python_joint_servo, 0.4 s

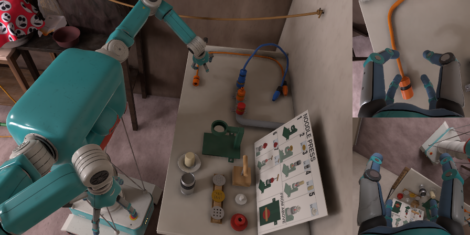R joints 127 92 -90 118 -54 102 142, 327 -329 376, 0 0 -100, 0 100 0, 126, tips 0 -73 123, 72 0 123, 0 72 123, -72 0 123. L joints 50 104 -74 111 65 -66 -106, 354 630 84, 10 46 -88, 74 56 38, 63, tips 0 38 123, 38 0 123, 0 -38 123, -38 0 123. Torso joints 403. Base. Camera 592 -576 1147, -19 60 -78, 95 31 1
right.servo_j([2.208, 1.612, -1.568, 2.053, -0.935, 1.773, 2.484])
right.gripper.move(0.126)
right.move_thumb(0.000, -0.073, 0.123)
right.move_index(0.072, 0.000, 0.123)
right.move_middle(0.000, 0.072, 0.123)
right.move_ring(-0.072, 0.000, 0.123)
left.servo_j([0.869, 1.818, -1.291, 1.937, 1.128, -1.160, -1.852])
left.gripper.move(0.063)
left.move_thumb(0.000, 0.038, 0.123)
left.move_index(0.038, 0.000, 0.123)
left.move_middle(0.000, -0.038, 0.123)
left.move_ring(-0.038, 0.000, 0.123)
torso.move(0.403)
base.move(0.000, 0.000, 0.000)

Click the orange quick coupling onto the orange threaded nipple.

left.servo_j([0.873, 1.871, -1.263, 1.869, 1.676, -1.100, -1.916])
